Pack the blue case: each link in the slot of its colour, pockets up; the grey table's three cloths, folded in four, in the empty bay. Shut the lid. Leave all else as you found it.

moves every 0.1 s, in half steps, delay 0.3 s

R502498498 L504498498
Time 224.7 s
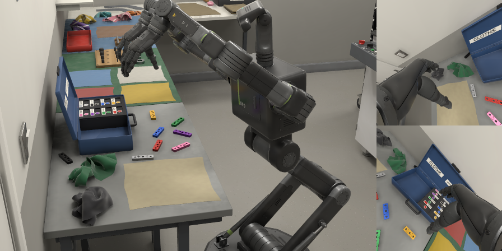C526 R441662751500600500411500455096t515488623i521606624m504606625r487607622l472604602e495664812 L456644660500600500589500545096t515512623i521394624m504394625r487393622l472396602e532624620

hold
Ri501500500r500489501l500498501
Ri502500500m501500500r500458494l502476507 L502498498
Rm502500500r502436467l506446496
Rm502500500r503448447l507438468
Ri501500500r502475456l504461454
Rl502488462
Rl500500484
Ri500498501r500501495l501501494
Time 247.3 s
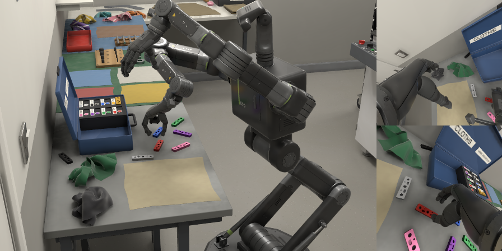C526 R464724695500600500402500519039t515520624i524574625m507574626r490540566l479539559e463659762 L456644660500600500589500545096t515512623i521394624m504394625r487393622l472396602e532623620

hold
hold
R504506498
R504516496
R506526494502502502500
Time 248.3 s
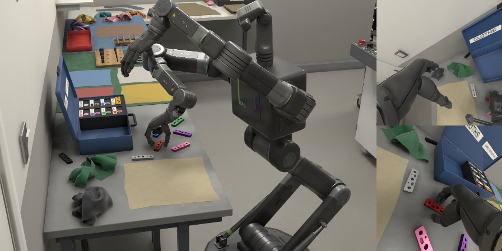C526 R467734693499600501402499520039t515520624i524574625m507574626r490540566l479539559e461665756 L455644660500600500589500545096t515512623i521394624m504394625r487393622l472396602e532624620

Rt500504500i500498500m500496500
Rt500506500i500496500m500494500
Ri500496500
Rt500505500i500496500m500494500
R502498500500500500500t500505500i500496500m500494500
Rt500505500i500496500m500494500
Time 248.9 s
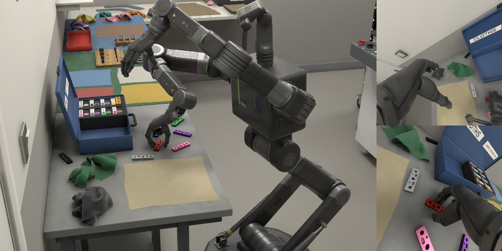C526 R467735693500600500402499520032t515523625i523571625m506570626r490540566l479539559e461665756 L456644660500600500589500545096t515512623i521394624m504394625r487393622l472396602e532623620

Rt500505499i500496500m500494499
Rt500505499i500496500m500494499
Rt500500499i500496500m500499499
Ri500496500
Ri500495500
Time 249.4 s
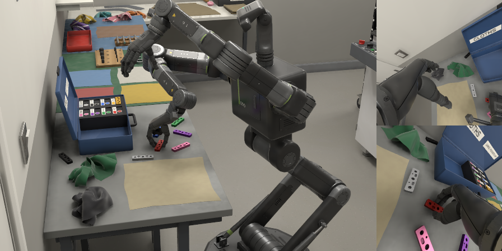C526 R467734693500600500402500520021t515528624i523565625m507563626r490540566l479539559e461665756 L455644660500600500589500545096t515512623i521394624m504394625r487393622l472396602e532624620

Rt500503500i500499500m500498500
Rt501510498i499498499m499495499r500500498l500500499
Rt501517496i499495498m499492497r500500497l500500497
Rt502518495i499493497l501500497
Rt501517495i499492497m500491496r500500497
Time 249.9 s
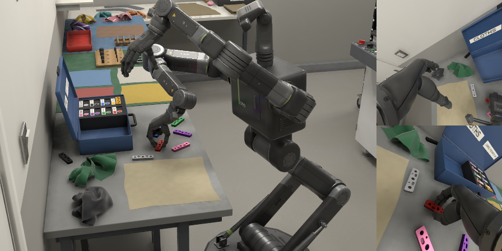C526 R467735693500600500402500520020t515527624i524562626m507562625r490540566l479539559e461665756 L456644660500600500589500545096t515512623i521394624m504394625r487393622l472396602e532624620

Rr500500497l501501498
Rl500500498
Rr500500497l500500498
Rr500500497l500500498
R502494500
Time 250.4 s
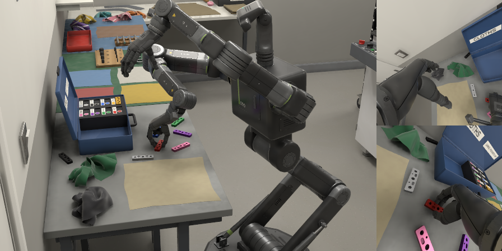C526 R467735693500600500402500520017t515529624i523562625m507561625r490540561l479540555e461665756 L456644660500600500589500545096t515512623i521394624m504394625r487393622l472396602e532623620

R504486500r500501497l500501498
R502474502
R498464506500498500500
R487454517500496500500r499501499l500501499e510470541
R476448533500492500500e519470565
R468446549500488500500e530474587
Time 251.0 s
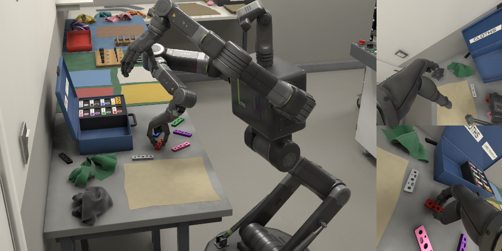C526 R467732693500600500402500520017t515529624i523561625m507561625r491541557l479540552e461664757 L455644660500600500589500545096t515512623i521394624m504394625r487393622l472396602e532624620

R459444560500486500500r500502499l500501499
R455444566500484500500
R453446568500484500500
R451452570500484500500
R449464572500484500500
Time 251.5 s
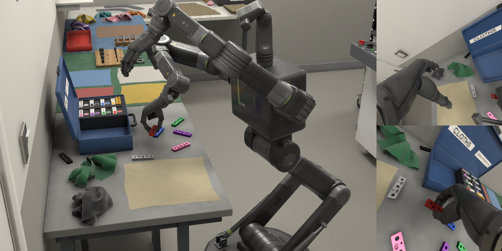C526 R460720702500600500401500512017t515529624i523561625m507561625r490542556l478541551e467658775 L456644660500600500589500545096t515512623i521394624m504394625r487393622l472396602e532623620

R445476574500486500500
R440490575500486502500
R440498575500486502500
R440500577500488502500
R440500577500488500500
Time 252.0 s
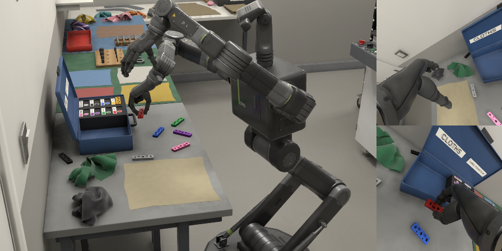C526 R446710720500600500400500498017t515529624i523561625m507561625r490543556l478542551e481662799 L456644660500600500589500545096t515512623i521394624m504394625r487393622l472396602e532624620

R440500577500486500500
R445502572500488502500
R455504558500490502500
R468508543
R479510529500496502500
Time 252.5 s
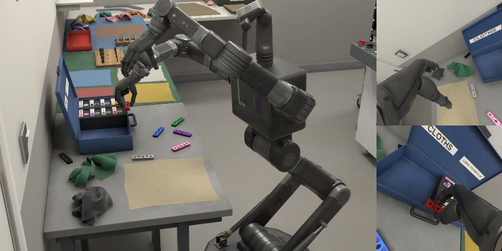C526 R429711740501600500401501487017t515529624i523561625m507561625r490543556l478542551e493670811 L456644660500600500589500545096t515512623i521394624m504394625r487393622l472396602e532624620

R489512516500496502500
R498516506
R502516500
hold
hold
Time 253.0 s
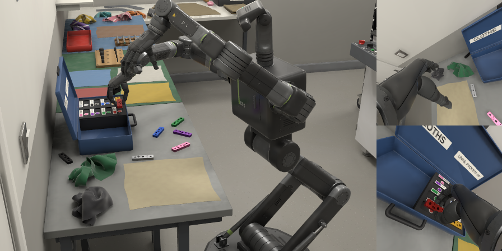C526 R421713750500600500402500481017t515529624i523561625m507561625r490543556l478542551e497672814 L455644660500600500589500545096t515512623i521394624m504394625r487393622l472396602e532624620

hold
R504502496502498500500
R504510494
R502514492500496498500
R502514494
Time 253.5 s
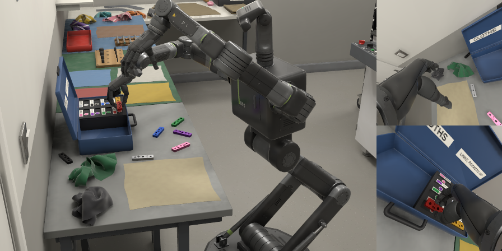C526 R421716750499600500402499481017t515529624i523561625m507561625r490543556l478542551e497672814 L456644660500600500589500545096t515512623i521394624m504394625r487393622l472396602e532624620

R502510496
R502506498
hold
hold
hold
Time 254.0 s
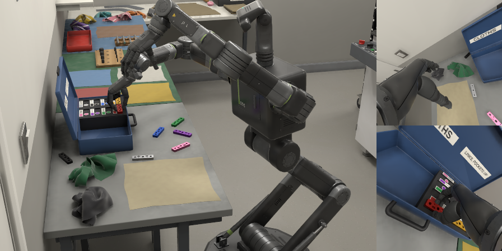C526 R421719749500600500402500479017t515529624i523561625m507561625r490543556l478542551e497672814 L456644660500600500589500545096t515512623i521394624m504394625r487393622l472396602e532624620

Rt500513497i499495499m499493498
R502500498t500504499i500498500m500498499
Rt500499500i500501500m500501500
Rt500499500
R504500500t500499500i500503500m500502500 L502498498
Rt500498500i500503500m500503500
Rt500496500i500504500m500504500
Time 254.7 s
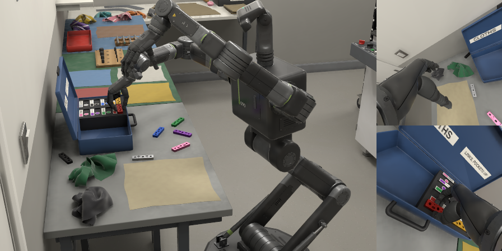C526 R421719749500600500402500479019t515528624i523562625m506562625r490543556l478542551e497672814 L456644660500600500589500545096t515512623i521394624m504394625r487393622l472396602e532624620

Rt500495500i500504500m500504500
Ri500504500m500504500
Rt500495500
hold
Rt500495500
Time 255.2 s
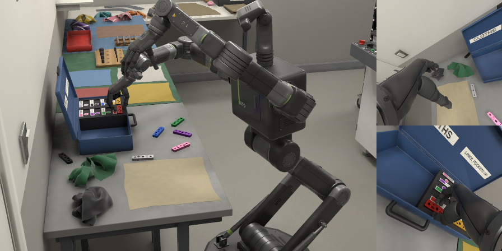C526 R421719749500600500402500478024t515526624i523566625m506566625r490543556l478542551e497672814 L456644660500600500589500545096t515512623i521394624m504394625r487393622l472396602e532624620

Rt500495501i501504501m500503501r500499502l500499502
Rt500500501i500502501m500500501r500497510l501497509
Rt501505500i500499500m500498500r500498508l501497507
R502492498t501509499i500497500m500496499r500500502l501499502
R502484498t500498500i500501500m500501500r500500499l500500499
R504468496500498500500t499495501r500500502l500500502
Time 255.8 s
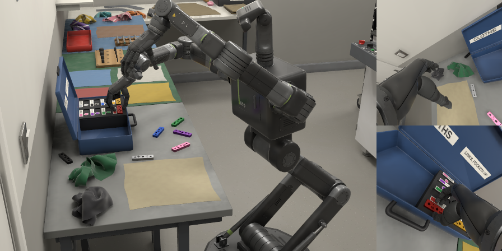C526 R421719749500600500402500479027t515526624i523568625m506568625r490541561l479540556e497672814 L456644660500600500589500545096t515512623i521394624m504394625r487393622l472396602e532624620

R508456492500496500500r500500502l500500502
R511452486500494502500r500500502
R511456484500492502500t500499500r500500502l500500501
R511464486500492500500
R511474488500494500500
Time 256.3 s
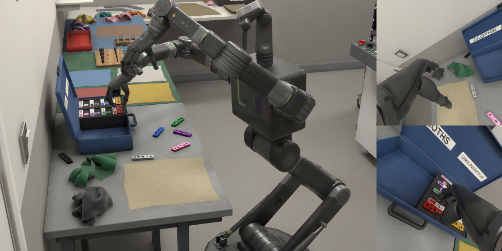C526 R422713748501600500403500477028t515525624i523569625m506568625r490541564l479539558e497672814 L455644660500600500589500545096t515512623i521394624m504394625r487393622l472396602e532624620

R508482492500496500500
hold
hold
hold
R509496482500492500500t500498500i500502500m500502500
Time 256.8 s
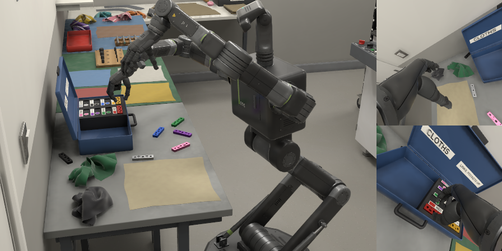C526 R423707746500600500404500472029t515525624i523569625m506569625r490541566l478539559e496671813 L455644660500600500589500545096t515512623i521394624m504394625r487393622l472396602e532624620

R516496465500482500500
R524494447500472500500m500502500
R529494437500468500500
R531494431500464500500
R531494429500462500500
R531492429500462500500
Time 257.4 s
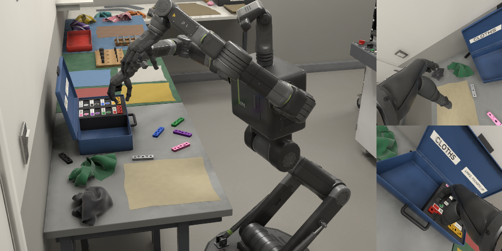C526 R426706740500600500408500462033t515523624i523571625m506570625r490541566l478539559e494670812 L455644660500600500589500545096t515512623i521394624m504394625r487393622l472396602e532624620

R531492429498462500500
R533492427498462500500
R533494427500462500500e469484475
R533494427500462500500
R531494429498464500500
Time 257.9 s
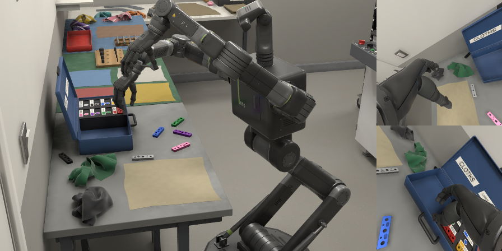C526 R433705723500600500425500434033t515523624i523571625m506571625r490541566l478539559e488668807 L455644660500600500589500545096t515512623i521394624m504394625r487393622l472396602e532624620

R529502429498464500500
R527510425500464500500
R526516423500462500500e462494454
R526522421500462500500e462496450
R526524423498464500500e463502444
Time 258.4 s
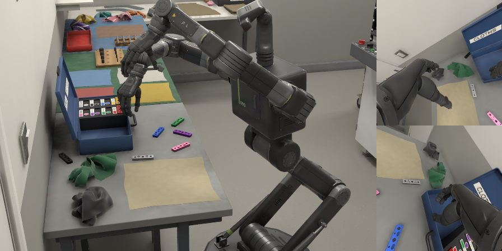C526 R441705704500600500451500413033t515523624i523571625m506571625r490541566l478539559e480665798 L455644660500600500589500545096t515512623i521394624m504394625r487393622l472396602e532623620

R526526423498464500500e463504438
R526524423498462502500
R526528423500462502500
R523534431500468500500
R519540443500474500500
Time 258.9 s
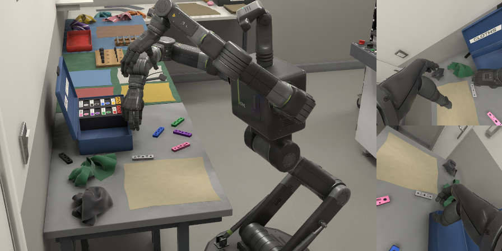C526 R448711685501600500482500402033t515523624i523571625m506571625r490541566l478539559e470665784 L455644660500600500589500545096t515512623i521394624m504394625r487393622l472396602e532624620

R512548464498484500500
R509552484498492500500
R504546496e496516492
R502532498
R502516498
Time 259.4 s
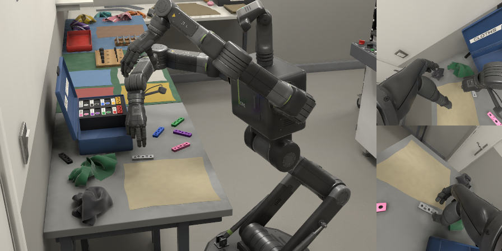C526 R452720669500600500507500400033t515523624i523571625m506571625r490541566l478539559e463669769 L455644660500600500589500545096t515512623i521394624m504394625r487393622l472396602e532623620

hold
hold
hold
R502506502
R502516502
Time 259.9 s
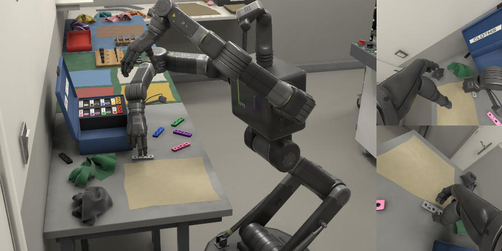C526 R453728669500600499508499400033t515523624i523571625m506571625r490541566l478539559e463672768 L455644660500600500589500545096t515512623i521394624m504394625r487393622l472396602e532624620

R502524504502500502500
R502526504
R504520502
R504512502
R504504500
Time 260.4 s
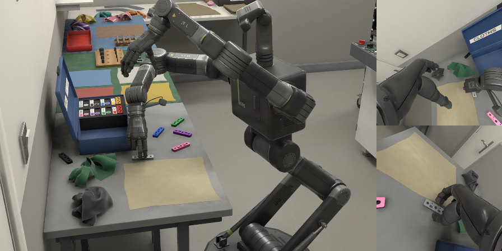C526 R453732670500600500508500400033t515523624i523571625m506571625r490541566l478539559e463673769 L455644660500600500589500545096t515512623i521394624m504394625r487393622l472396602e532624620

hold
hold
Rt500505500i500496500m500495500
hold
Ri500496500
Rt500504500i500496500m500495500
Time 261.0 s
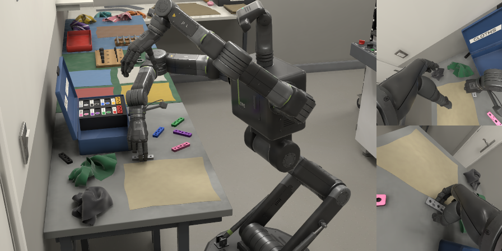C526 R453735670500600500508500400033t515523624i523571625m506571625r490541566l478539559e463675769 L455644660500600500589500545096t515512623i521394624m504394625r487393622l472396602e532624620

Rt500504500i500496500m500495500
Rt500504500i500496500m500495500
Rt500502500i500496500m500498500
Rt500499500i500496500m500501500
Rt501507498i500498499m500497498r500500499
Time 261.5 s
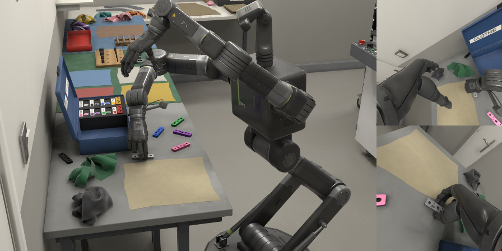C526 R453734670500600500508500400021t515528624i523564625m506563625r490541566l478539559e463675769 L455644660500600500589500545096t515512623i521394624m504394625r487393622l472396602e532624620

Rt501514496i499496498m499494497r500500497l501501498
Rt502520494i499494497m499491496
Rt502518495i499493498m499492497r500500497l501501497
Rt502516495r500500497
Rl500500498
Ri499492498r500500497l500500498
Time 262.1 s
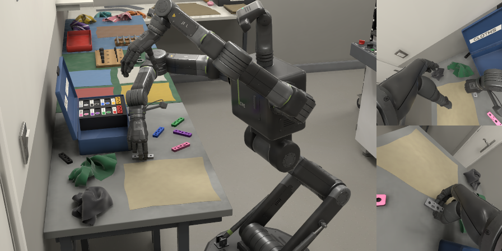C526 R453735670500600500508500400018t515530624i524563625m506562625r490541564l479540558e463675769 L455644660500600500589500545096t515512623i521394624m504394625r487393622l472396602e532624620

hold
Rt501516495r500500497l500500498
hold
R502490500r500501497l500501498
R502480500
R500466502500502500500
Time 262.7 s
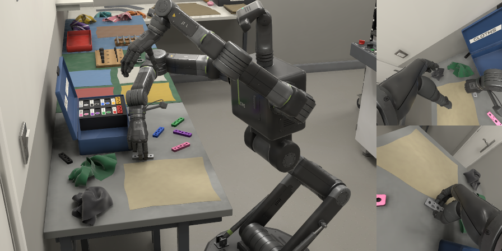C526 R453735670500600500508500400017t515531624i524563625m506562625r490541559l479540554e463675769 L455644660500600500589500545096t515512623i521394624m504394625r487393622l472396602e532624620

R500454508500506500500m500491497r499501499l500501499
R495438520500514500500
R493428532500522500500e516462539
R486426545500530500500
R479434555500536500500
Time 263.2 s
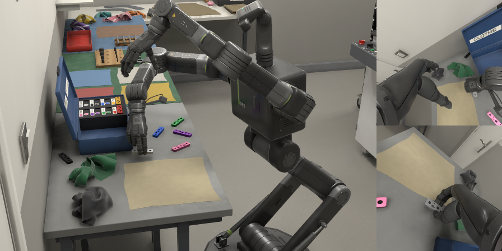C526 R452728671500600500505500400017t515531624i524563625m506562625r490542556l478542552e464673770 L455644660500600500589500545096t515512623i521394624m504394625r487393622l472396602e532624620

R471452565500538500500
R463470572500536500500
R456480578500536500500
R454486580500538500500
R454488580502538500500e534498548
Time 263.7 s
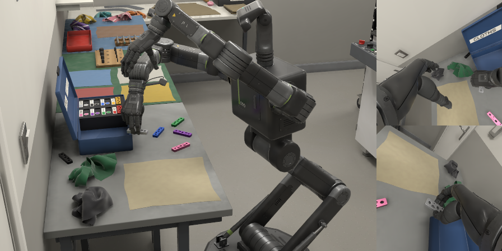C526 R446713685500600499477499403017t515531624i524563625m506562625r490542556l478542551e469665782 L456644660500600500589500545096t515512623i521394624m504394625r487393622l472396602e532624620

R452488582502538500500e534498544
R454488580502536500500e532502540
R454488580500536500500e530506535
R454488580500538500500
R452488580502538500500
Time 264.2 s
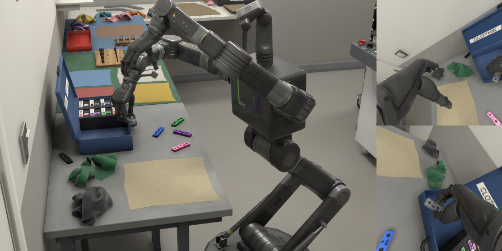C526 R433710705500600499446500416017t515531624i524563625m506562625r490542556l478542551e478666796 L455644660500600500589500545096t515512623i521394624m504394625r487393622l472396602e532624620

R454488580502538500500
R454488578502536502500
R450490580502534502500
R444496578500530500500
R438500575500526500500
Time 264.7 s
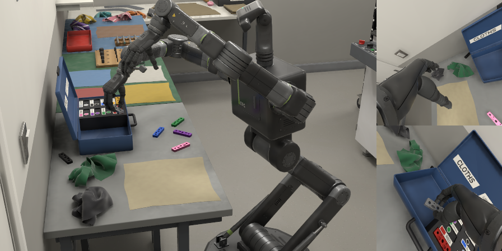C526 R421707726500600500422500437017t515531624i524563625m506562625r490542556l478542551e484667804 L455644660500600500589500545096t515512623i521394624m504394625r487393622l472396602e532624620

R435502571500522500500
R433504571502522502500e492494496
R435506571502522502500
R435504573502522502500
R435506571500520500500
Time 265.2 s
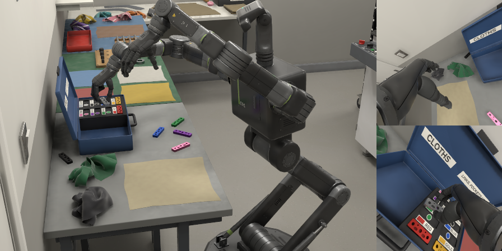C526 R404708745501600499409500458017t515531624i524563625m506562625r490542556l478542551e486669806 L455644660500600500589500545096t515512623i521394624m504394625r487393622l472396602e532624620

R439506567500520502500
R445508560502518502500t501515495i498492497r500501499
R458512542502514502500
R471518527500508502500
R485522511500504502500
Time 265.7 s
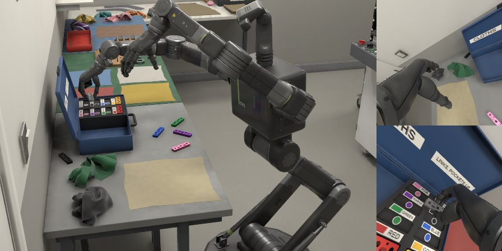C526 R387710763500600500403500475017t515531624i524563625m506562625r490542556l478542551e482668802 L455644660500600500589500545096t515512623i521394624m504394625r487393622l472396602e532624620

R494520504
hold
R502502498
hold
hold
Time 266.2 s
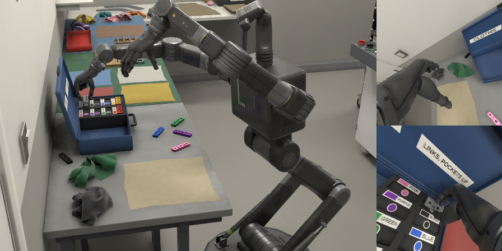C526 R381716768500600500402500481017t515530624i523562625m506562625r490543556l478542551e479669798 L455644660500600500589500545096t515512623i521394624m504394625r487393622l472396602e532624620

hold
R504498498500498500500
R504502496500496500500
R504506496500494500500
R502506496500494500500
R502506496
R502508496500498500500
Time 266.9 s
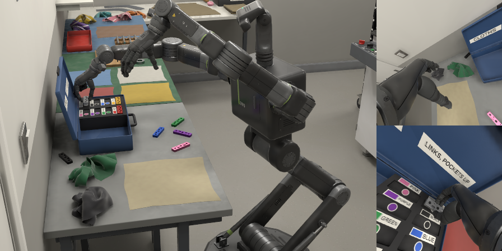C526 R381716768500600500402500479017t515530624i523562625m506562625r490543556l478542551e479670798 L455644660500600500589500545096t515512623i521394624m504394625r487393622l472396602e532624620

R504506498
Rt500516496
hold
hold
hold
